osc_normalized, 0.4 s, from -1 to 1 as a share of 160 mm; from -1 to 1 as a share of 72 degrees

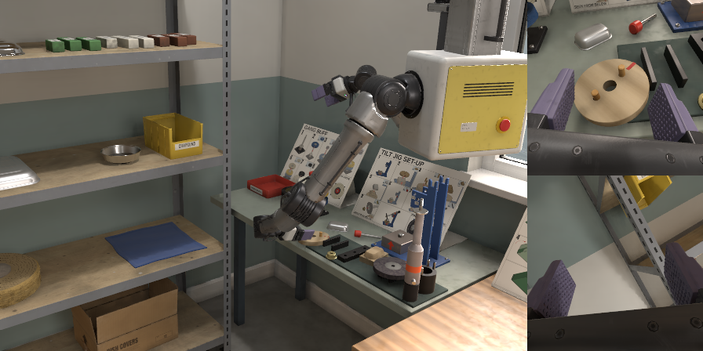R 526 204 503, 57 66 -49, -57 75 35, 94. L 381 314 68, 27 -93 -23, -94 -21 -25, 78. Base. Camera -1289 994 888, 90 -28 -33, -29 -96 2

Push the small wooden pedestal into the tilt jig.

[0.000, 0.000, 0.000, 0.000, 0.000, 0.000, -1.00, -0.066, -0.046, 0.009, 0.139, -0.125, -0.133, -0.80, 0.000, 0.000, 0.000]
